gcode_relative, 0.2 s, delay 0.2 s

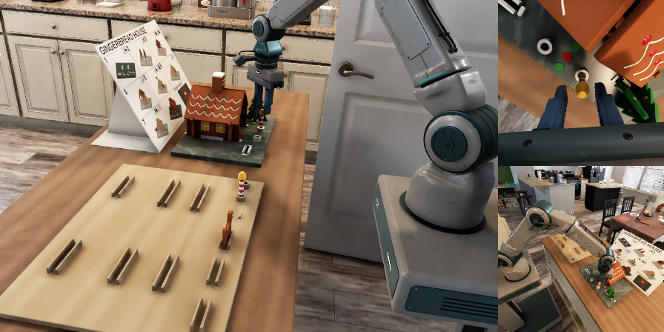R 477 -380 89, 0 0 -100, 70 -72 0, 32. Base. Camera 363 773 513, 11 -88 -47, -99 -15 6

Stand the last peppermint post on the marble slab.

G91 G1 X-1.2 Y44.3 Z4.7 A-1.6 B1.5 C4.7 S48.4
